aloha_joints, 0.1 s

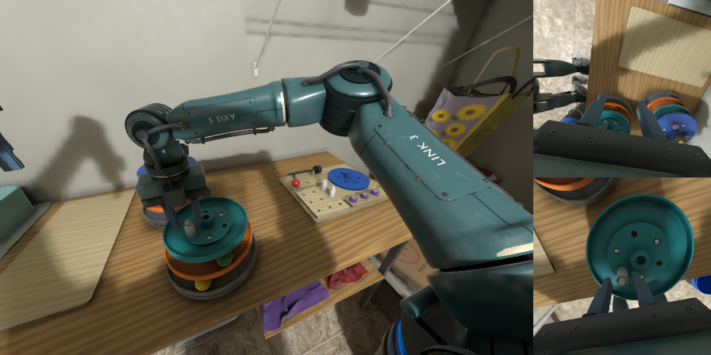R joints 116 8 -105 87 -64 81 73, 437 27 171, 1 0 -100, 1 -100 0, 36. L joints 133 42 -108 83 -60 105 130, 461 252 331, 0 -1 -100, 100 0 0, 54. Torso joints 273. Base. Camera 113 -33 462, 78 -31 -54, -37 -93 0
[2.328, 0.741, -1.894, 1.456, -1.045, 1.834, 2.264, 0.49, 2.016, 0.141, -1.837, 1.512, -1.119, 1.411, 1.271, 0.32, 0.273, 0.000, 0.000, 0.000]

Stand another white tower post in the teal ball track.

[2.328, 0.739, -1.894, 1.456, -1.045, 1.835, 2.265, 0.49, 2.056, 0.192, -1.811, 1.513, -1.091, 1.468, 1.233, 0.32, 0.273, 0.000, 0.000, 0.000]
